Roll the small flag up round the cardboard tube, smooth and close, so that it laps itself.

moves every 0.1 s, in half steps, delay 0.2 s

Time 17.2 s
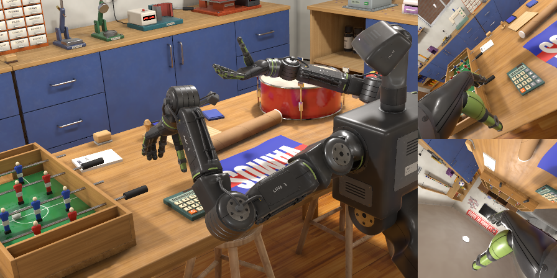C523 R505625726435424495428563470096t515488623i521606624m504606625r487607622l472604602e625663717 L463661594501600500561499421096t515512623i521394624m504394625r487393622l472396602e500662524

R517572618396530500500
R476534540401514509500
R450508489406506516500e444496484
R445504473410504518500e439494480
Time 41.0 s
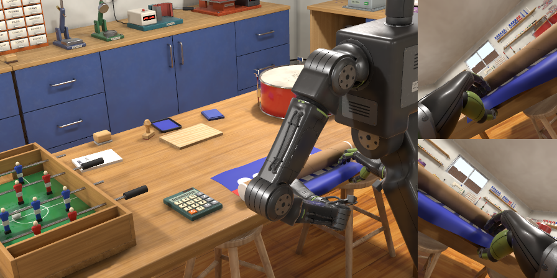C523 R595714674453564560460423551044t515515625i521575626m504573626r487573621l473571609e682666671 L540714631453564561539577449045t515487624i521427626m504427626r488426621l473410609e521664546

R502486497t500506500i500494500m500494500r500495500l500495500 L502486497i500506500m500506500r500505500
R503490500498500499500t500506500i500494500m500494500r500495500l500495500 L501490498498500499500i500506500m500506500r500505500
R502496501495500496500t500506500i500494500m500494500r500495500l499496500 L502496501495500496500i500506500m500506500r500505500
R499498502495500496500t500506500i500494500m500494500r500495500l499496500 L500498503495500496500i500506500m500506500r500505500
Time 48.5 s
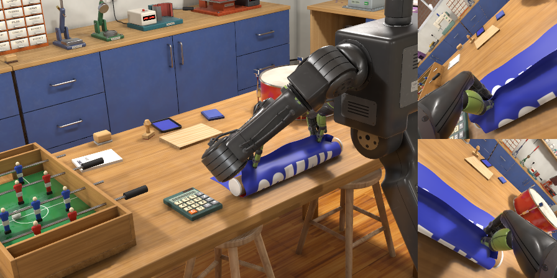C523 R574695701501600499439501579000t516539625i523551626m503549627r487547622l472549609e664653699 L519695658501600499561499421000t515465625i519452625m504453625r488453622l473451609e498650569

R478498531495500496500 L477498530494500495500
R477498530495500496500 L478496528495500496500
R478500528494500495500 L478498528495500496500
R478498528494500495500 L478498528495500496500
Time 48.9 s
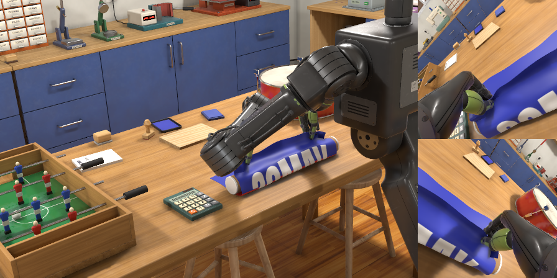C523 R569695707504600495439507579000t516539625i523551626m503549627r487547622l472549609e659652701 L514695665505600494561492421000t515465625i519452625m504453625r488453622l473451609e497649575

R480498525495500496500 L479498527495500496500
R483498522497500498500 L483498522495500496500
R488498519497500498500 L488498516497500498500
R491498511 L491498511498500499500e498492516
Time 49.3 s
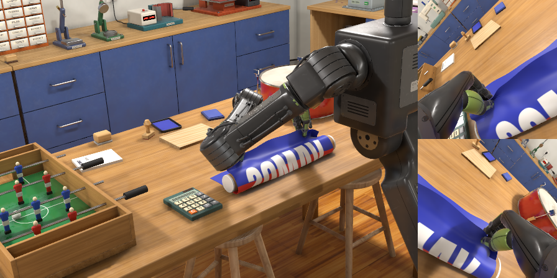C523 R564695713508599490440513579000t516539625i523551626m503549627r487547622l472549609e653651703 L509695671508599490560487421000t515465625i519452625m504453625r488453622l473451609e497648582

R496498505
L500496500
hold
hold
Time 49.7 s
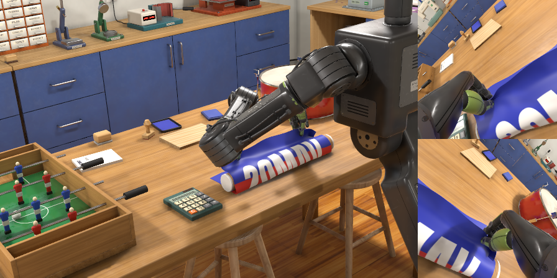C523 R562695716509599489440514578000t516539625i523551626m503549627r487547622l472549609e650650704 L507695673509599489560486421000t515465625i519452625m504453625r488453622l473451609e496647585

hold
hold
R502498497
L502498497
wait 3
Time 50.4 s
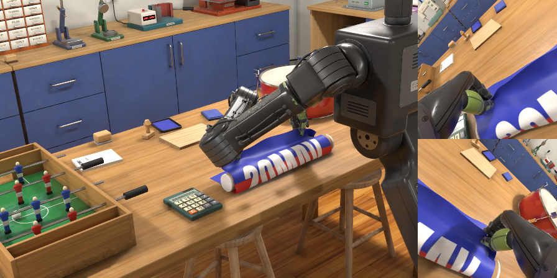C523 R562695716509599489440514579000t516539625i523551626m503549627r487547622l472549609e650650703 L507695673509599489560486421000t515465625i519452625m504453625r488453622l473451609e496647584

R503506500494500495500 L501506498494500495500
R503514502487500490500 L503516500488498493500
R499522504484500488500 L499522504483498489500
R498526506483500486500e472494506 L498524506483500486500
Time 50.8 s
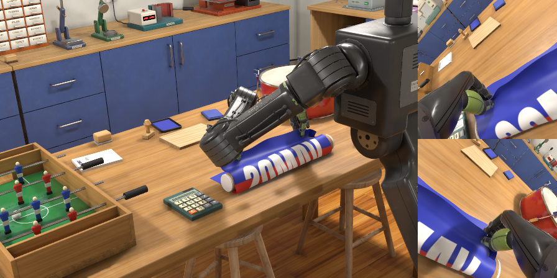C523 R563697715511598486440518578000t516539625i523551626m503549627r487547622l472549609e650650704 L507697673511598486560482422000t515465625i519452625m504453625r488453622l473451609e497647585

R501522498486500489500 L500520500486500489500
R506514492491500493500 L507514491491500493500
R511506486 L512506484
R514500483 L514502483
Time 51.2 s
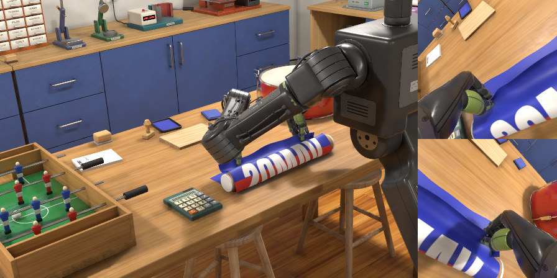C523 R563702716520595475442532575000t516539625i523551626m503549627r487547622l472549609e645649704 L507702673519595474558468425000t515465625i519452625m504453626r488453622l473451609e498648590

R515498481502500501500 L514500483502500501500
R515498484503500502500 L514498483503500502500
R515500484 L514498483
R514498483500500503500 L514500483502500501500
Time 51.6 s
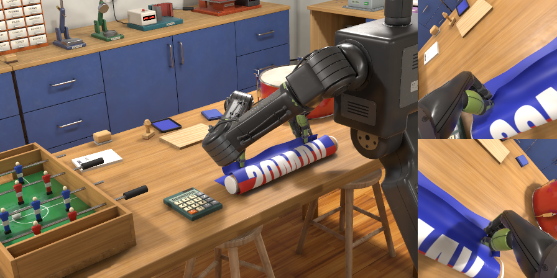C523 R566702712520595474442532575000t516539625i523551626m503549627r487547622l472549609e647650704 L510702670520595474558468425000t515465625i519452625m504453626r488453622l473451609e498648588

R514498483502500501500 L512500484
R512498484503500502500 L512498484503500502500
R514498483505500504500 L514496483506500505500
R514494483508500506500 L514496483508500506500
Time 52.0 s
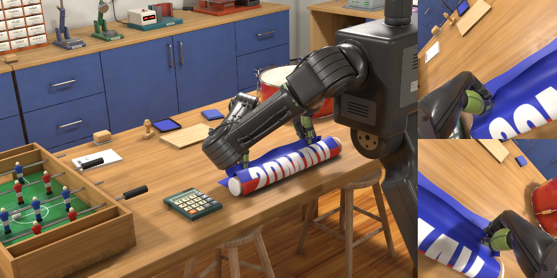C523 R568702709519595476442531575000t516539625i523551626m503549627r487547622l472549609e650651703 L513702666519595476558469425000t515465625i519452625m504453626r488453622l473451609e498649585

R512492484509500507500 L512492484508500509500
R513490487511500509500 L512490484510500510500
R511488486514500511500 L511488486514500511500
R511486486517500514500 L510486487517500514500e497496472
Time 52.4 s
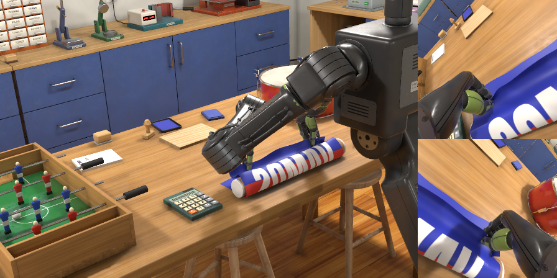C523 R571701706514597482441523577000t516539625i523551626m503549627r487547622l472549609e655652702 L515701663513597482560477423000t515465625i519452625m504453626r488453622l473451609e498650580

R507484491516500512500 L507484491516500512500
R505484494513500510500 L502484494513500510500
R502490497508500506500 L502490497508502506500
R501496498
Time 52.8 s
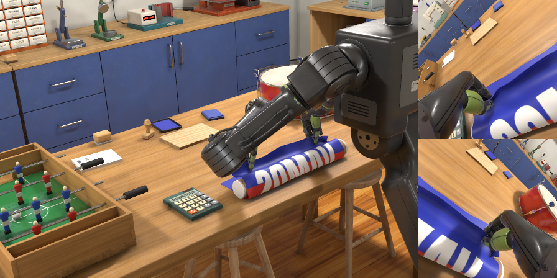C523 R572698704505600494439508579000t516539625i523550626m503549627r487547622l472549609e660652700 L517698661505600493561492422000t515465625i519452625m504453625r488453622l473451609e497649575

hold
hold
Rt501520492i497488495m501493496
Rt500509497i498500500m500504500r499510502l497509502 Lt501491497i501499500m500494501r499490502l497491502
Rt499483501i500523503m500527502r498527504l496528503 Lt500516501i503471504m499471503r498469503l495474503
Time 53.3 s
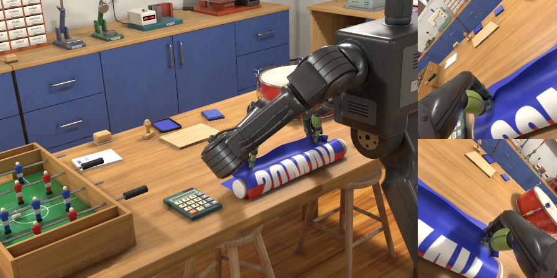C523 R572698704503600496439506579000t516539625i523550626m503549627r487547622l472549609e661653700 L517698661503600496561495421000t515465625i519452625m504453625r488453622l473451609e497649573

Rt499463500i500539501m501543500r498541501l499541498 Lt500535500i502460502m500453501r498460501l499458498
Rt500460500i499538499m501534499r500536498 Lt500537500i501462499m500465499r500466498l503465495
Rt500475498i499525497r502521497l502516496 Li500478497r502481497
Rt500488498i499514497m500508498r502509498l502509497 Li500490498m500493498r502490498l502492497
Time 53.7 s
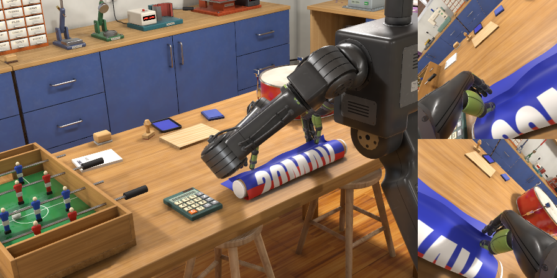C523 R572698704503600496439506579034t515523627i522569629m503575628r485574625l468577612e661653700 L517698661503600496561495421038t515479626i521427629m503425629r486425625l468424612e497649573

Rt500496499i500510497l502505498
Ri500509497
Ri500508497
Rt500501500i500506498
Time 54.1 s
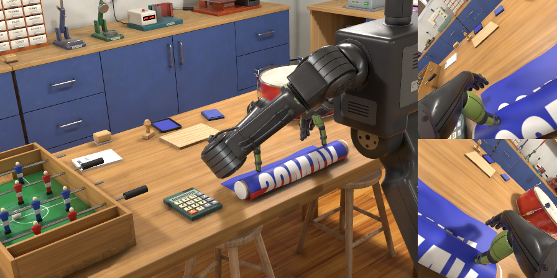C523 R572698704503600496439506579081t515497625i521592628m504595626r487596622l472596607e661653700 L516698661503600496561495421082t515502624i521405626m504405626r487404622l472404607e497649573

Ri500505498
Ri500504498
Ri500504498
Ri501504498
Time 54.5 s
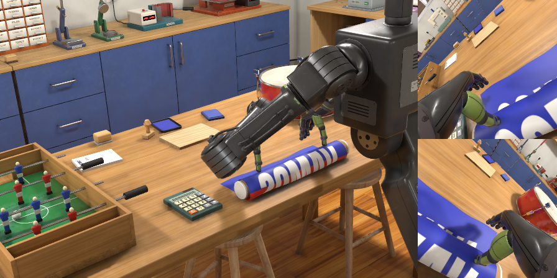C523 R572698704503600496439506579083t515498624i521595627m504596625r487596622l472597606e661653700 L516698661503600496561495421083t515502624i521405626m504404625r488404622l472404607e497649573

Ri501504498
Ri500505498
Ri500505498
Ri500505498
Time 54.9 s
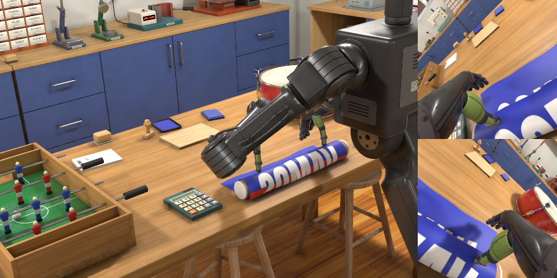C523 R572698704503600496439506579082t515498624i521594627m504596625r487596622l472597606e661653700 L516698661503600496561495421083t515502624i521405626m504404625r488404622l472404607e497649573

Ri500504498
Ri500504498
Ri500504498
Ri500504498
Ri501504498
Ri501504498
Ri500504498
Ri500504498
Ri500505498
Ri500505498
Ri500505498
Ri500504498
Ri501504498
Ri501504498
Ri500504498
Ri500504498
Ri500504498
Ri500504498
Ri500504498
Ri500505498
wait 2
Ri501504498
Ri501504498
Ri500504498
Ri500504498
Ri500504498
Ri500504498
Ri500504498
Ri500504498
Ri500504498
R501496498i501505498
R500486500i501505498 L501488498
R500476500i500505498 L503476500
R503478492i500504498 L505476496
R505484487i500504498 L511484493
R508492486i500504498 L512492491
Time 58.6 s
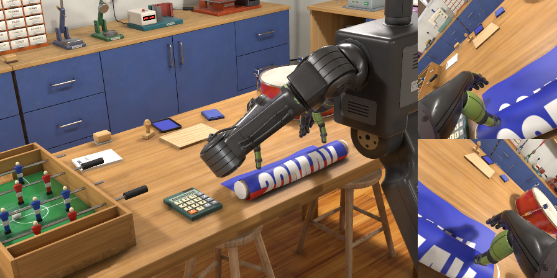C523 R572695704503600496439505579082t515498624i521595627m504596625r487596622l472597606e661652700 L517695661503600496561495421083t515502624i521405626m504404625r488404622l472404606e497649574

R507496488i500504498 L512496491
R505498487i500504498 L512498491
R505500487i501504498 L511500493
R504500488502500501500i501504498 L509500492
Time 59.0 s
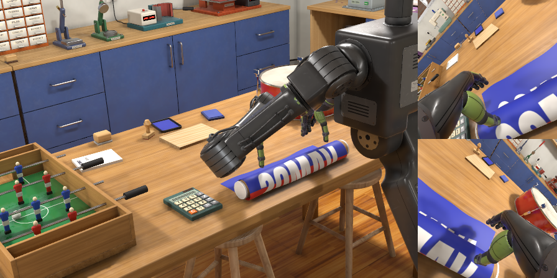C523 R573693701503600496439505579082t515498624i521595627m504596625r487596622l472597606e661652700 L519693660503600496561495421083t515502624i521405626m504404625r488404622l472404606e497649573

R506498489i500504498 L511498493502500501500
R506498489i500505498 L511498493
R506500489i500505498e502498501 L511500493
R504498488i500505498e502498501 L509500492
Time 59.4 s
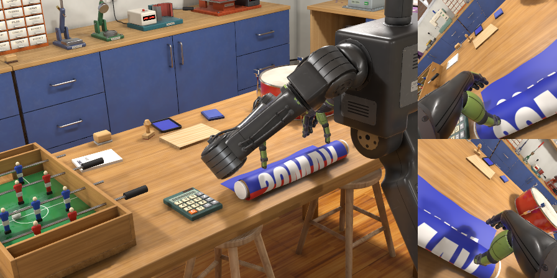C523 R574694699503600497439505579082t515498624i521594627m504596625r487596622l472597606e662653699 L521694658502600496561496421083t515502624i521405626m504404625r488404622l472404606e498649573

R504498488i500504498e503500500 L509498492
R505500487i500504498 L509498492
R507500488i500504498 L511500493
R506498489i501504498 L511500493
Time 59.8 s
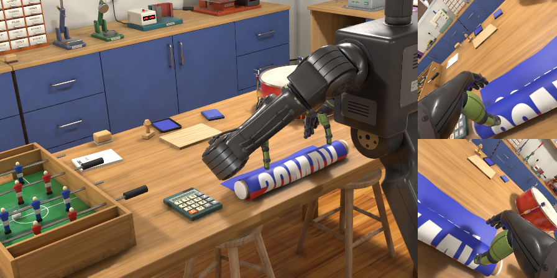C523 R575694697503600496439505579082t515498624i521595627m504596625r487596622l472597606e662653699 L523694657502600496561496421083t515502624i521405626m504404625r488404622l472404606e498650572

R506498489i501504498 L511498493
R506498489i500504498 L509498492
R505500487500500503500i500504498 L509498492
R505500487i500504498 L510500490
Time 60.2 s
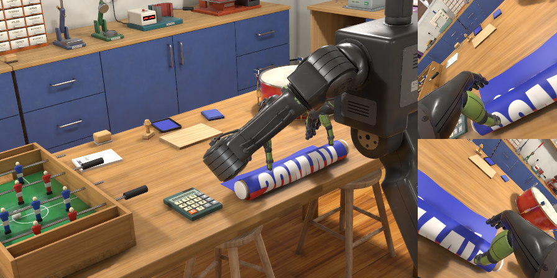C523 R576694694503600497439505579082t515498624i521595627m504596625r487596622l472597606e663653699 L525694656502600496561496421083t515502624i521405626m504404625r488404622l472404606e499651572

R506498489i500505498 L512500491503500500500
R506498489i500505498 L511500493
R506500489i500505498 L508498493
L505498496
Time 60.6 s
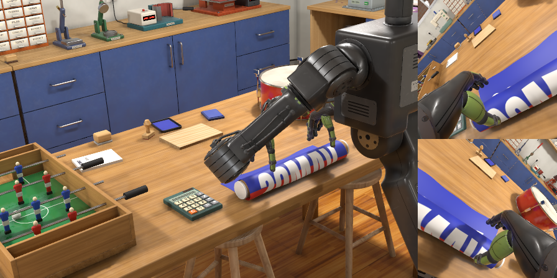C523 R577694692502600497439504579082t515498624i521595627m504596625r487596622l472597606e664654698 L527694654503600497561496421083t515502624i521405626m504404625r488404622l472404606e499651570

R502498497i501504498
Ri501504498
Ri500504498 L501498498
R501500498i500504498 L502500497
R505514494503500500500i500504498 L506512492500498503500
R509530489504500501500i500504498 L511528486502498504500
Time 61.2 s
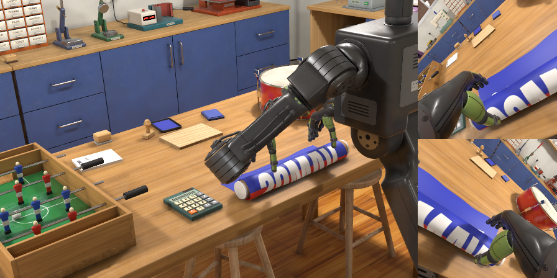C523 R577694691502600497439504579082t515498624i521595627m504596625r487596622l472597606e664654697 L527694653503600497561496421083t515502624i521405626m504404625r488404622l472404606e499652570

R507538491503502502500i500504498 L510538487502500504500
R505540494503502502500i500504498 L505542494
R501538496i501505498 L503540500502500501500e505506494
R500534500502500501500i501505498 L500534500
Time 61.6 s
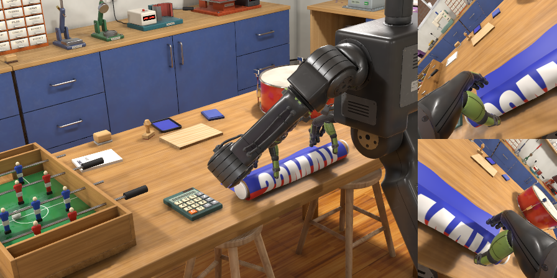C523 R579700690501600499439502579082t515498624i521595627m504596625r487596622l472597606e666656695 L529700651500600498562498421083t515502624i521405626m504404625r488404622l472404606e501654568

R500520500i500505498 L498518499502500501500
R502506497i500504498
Ri500504498 L501498498
R501498498i500504498
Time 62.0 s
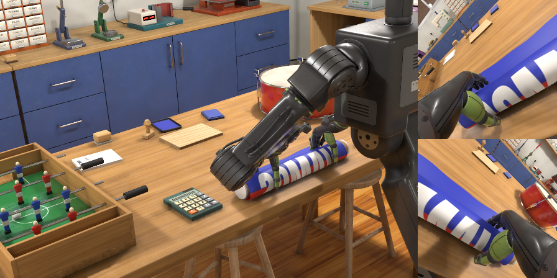C523 R578707690501600500439500579082t515498624i521595627m504596625r487596622l472597606e667658692 L529707652500600499562499421083t515502624i521405626m504404625r488404622l472404606e503655567

Rt500505500i500505498m500495500r500497500l500496502 Lt500495500i500504500m500505500r500504500l500504502
Rt500512500i500497498m500488500r500489500l500489503 Lt500488500i500512500m500512500r500511500l500511503
Rt500512500m500488500 Lt500488500m500512500r500511500l501511502
R500498500t500511500i500495498m500488500r500489500l500488501 L500498500t500489500i500511500m500512500r500511500l500514501
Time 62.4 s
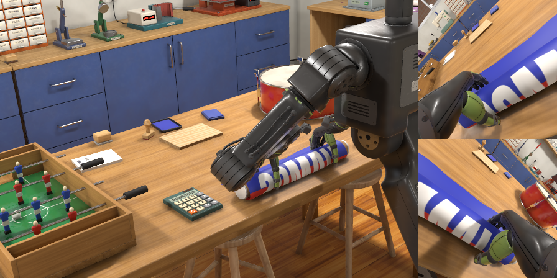C523 R579707689501600500439500580080t515499624i521595627m504595625r487595622l472596607e667658692 L529707651500600499562500421080t515501624i521406626m504406625r488405622l472405607e503655567

Rt500510500i500492499m500489500r500489500l500493500 Lt500490500i500511500m500511500r500511500l500505500
R500498500502498501500t500509500i500489500m500495500r500494500 L500498500t500491500i500505500m500505500r500505500l500504500
Rt500498500i500488500m500499500r500495499l500496500 L500498500503502500500t500501500i500505500m500502500r500505500l500503500
Rt500501499i500501500m500498499l500498500 Lt500497499i500502499m500502499r500507499l500504500
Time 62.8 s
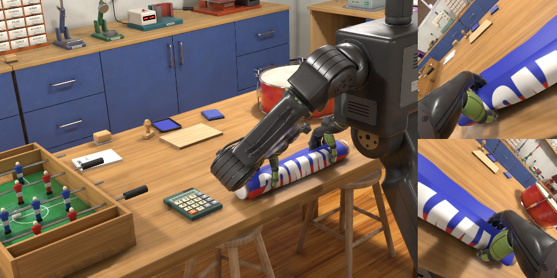C523 R578707690501600500439500579060t515510625i521588625m504581626r487582622l472581609e667658692 L529707652500600499562500421056t515491625i521420626m504419626r487418622l472420609e503655567

Rt500506499i500501500m500496499 Lt500492499i499504499m500503499
R500498500t500512499i500498500m500495499r500497500 L502500501t501486499i499506499m500503499
Rt500514499i500495499l500499500 Lt500485500m500503500r500502500l500502500
Rt500514499m500495499r500496500l500498500
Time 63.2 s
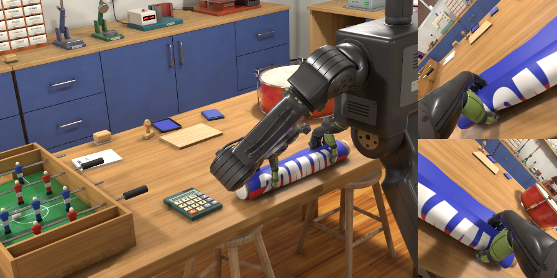C523 R578707690500600501439500579058t516508624i521583625m504580625r487579622l472579609e667658692 L529707652500600500561500421056t515494624i521423625m504422625r487422622l472424609e503655566

R501496498t500515499i500496499m500494499r501495500 L500496500t501485499m501504499
R500488500492500497500i500496500e492492514 L500490500495500496500t501485499
R499480502487500490500r501498499 L500482500487498490500
R498484503481500485500r500498499l500498500 L498484503481498485500i500506499
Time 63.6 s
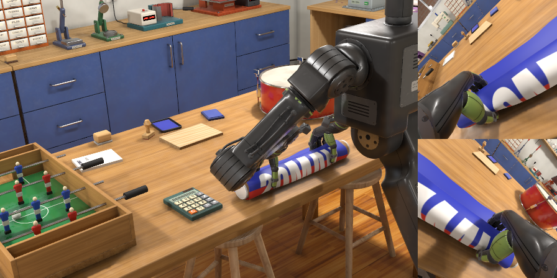C523 R578707690500600501438499579056t516509624i521580625m504579625r487579622l472578609e667658693 L528707652500600500561500421055t515493624i521423625m504422625r487422622l472424609e503655567

R498492503475500480500 L496490505476500482500
R499496504473500479500r500498500 L496496505473500479500
R498498506473500479500 L498498503472498478500
R496502505472500478500 L498498503473498479500
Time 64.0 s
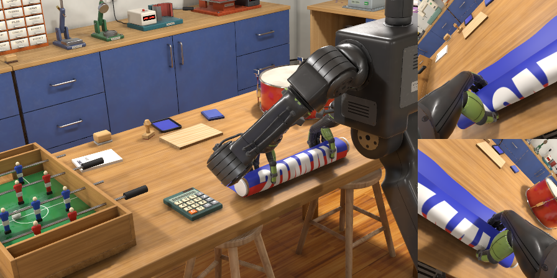C523 R578705690511599487439517578056t516509624i521580625m503579625r487579622l472578609e662656697 L528705652510599487560483422055t515493624i521423625m504422625r487422622l472424609e500653572

R496504505473500479500r500498500 L496502505475498480500
R498506503479500484500 L496506505479500484500
R499510502486502489500 L500510503486500489500l500502500
R500508500 L502506501e499496512
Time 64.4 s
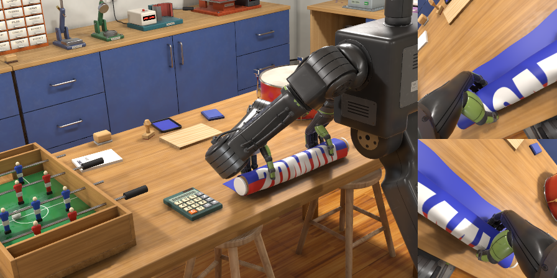C523 R578705691526591467444542571056t516509624i521580625m503579625r487580622l472578609e655655699 L528705653526591467555458428055t515493624i521423625m504422625r487422622l472424609e500652579

R501502498498500499500 L503502500500498497500
L501498498
L501498498500500500500
hold
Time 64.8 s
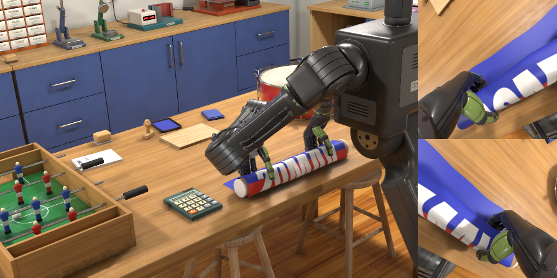C523 R577707691530587460446550568056t515509624i521580625m503579625r487580622l472578609e653655699 L528707653531587461553450431055t515493624i521423625m504422625r487422622l472425609e500652582

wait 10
Li500506500
Rt500511500i500499500m501497500r500501500l500502500 Lt501488500i500503500m500501500r500499500l500498500
Rt500501501i500507501m501506501r500508500l500510500 Lt500498501i500493501m500492501r500491500l500491500
Rt500491500i500513500m501514500r500514500l500517498 Lt500507500i500484500m500484500r500484500l500482498
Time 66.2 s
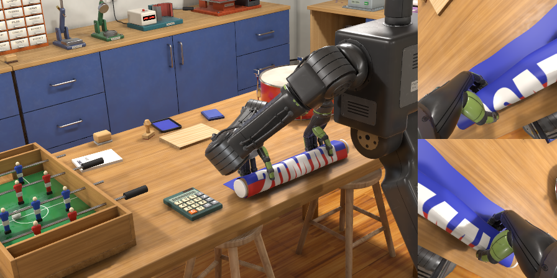C523 R577707691530587460446550568056t515509624i521580625m503579625r487580622l472578609e653655699 L528707653531587461553450431055t515493624i521423625m504422625r487422622l472425609e500652582

Rt500487500i500513500m500514499r500514500l501512498 Lt500511500i500484500m500484500r501485499l500482497
Ri501514499m500512499 Li500488499m500490499
Rt500496500i501513499m500510500l500503499 Li500489499m500493500
Ri501512498m500508500 Lt500501500i500489499m500494500r500499500
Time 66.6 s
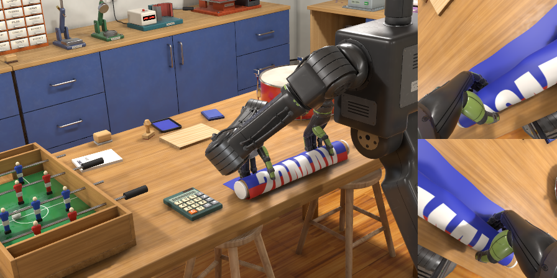C523 R577706691530587461446549568071t515502625i520587626m504589625r487593622l472594608e653655699 L528706653531587461553450431072t515498625i521412626m504410625r487407622l472407608e500652582

Ri501512498m500508500l500502499 Li500489498
R502506501i501511498 Li501489498m500495500
Ri501511498
R504506501508500503500i502511498 L500506497505500506500i501490498
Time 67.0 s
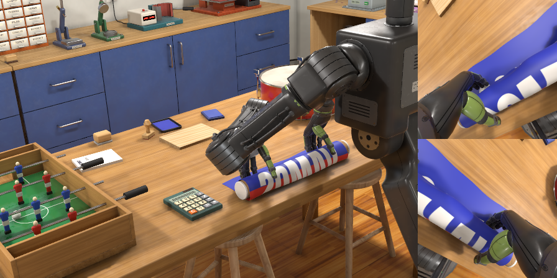C523 R577706690529587461446549569081t515498625i520593626m504595625r487596622l472596607e653655700 L528706653530587462553451431081t515503625i520408626m504405625r488403621l472404607e500651582

R506506499519500512500m500506500 L501504496518500516500i501490498
R507504498525502517500i501508498 L502502494524500521500i501491498
R506500495528502519500i501505498m499503500 L504498495526500522500
R508496493527500521500i500497500m500499500e532500492 L505496494527500521500i500504501m500502500
